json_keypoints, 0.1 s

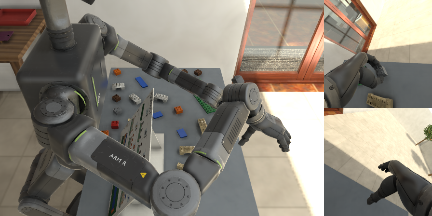R 567 -148 1047, 0 0 -100, 100 0 0, 96, tips 15 -12 123, 21 106 124, 4 106 125, -13 107 122, -28 104 102. L 552 156 823, 1 0 -100, -81 -59 -1, 26, tips 15 -27 124, 23 -68 125, 6 -68 125, -9 -41 58, -21 -39 53. Base. Camera 258 -676 1688, 1 73 -69, 100 -1 0
{"right": {"points": [567.4, -148.3, 1166.8, 509.5, -148.5, 1046.7, 625.5, -148.3, 1046.8], "thumb": [15.0, -12.0, 123.1], "index": [21.1, 105.6, 124.2], "middle": [3.9, 106.3, 125.3], "ring": [-12.5, 106.7, 121.6], "little": [-28.2, 104.4, 102.2]}, "left": {"points": [551.2, 156.1, 943.5, 533.8, 142.8, 823.3, 570.5, 169.8, 823.6], "thumb": [15.2, -27.2, 124.1], "index": [23.4, -67.9, 124.9], "middle": [6.4, -67.8, 125.1], "ring": [-9.5, -40.5, 58.0], "little": [-21.0, -39.4, 52.9]}, "base": [0.0, 0.0, 0.000]}

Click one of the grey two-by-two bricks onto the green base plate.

{"right": {"points": [567.5, -146.9, 1166.7, 509.5, -147.2, 1046.7, 625.5, -147.0, 1046.7]}, "left": {"points": [542.8, 209.4, 945.5, 530.0, 200.8, 825.5, 556.4, 217.3, 825.6], "thumb": [18.2, -56.3, 113.0], "index": [21.5, -52.1, 120.0], "middle": [5.4, -52.1, 118.8], "ring": [-9.5, -41.0, 56.9], "little": [-20.8, -39.8, 52.2]}, "base": [-0.1, 0.1, 0.000]}
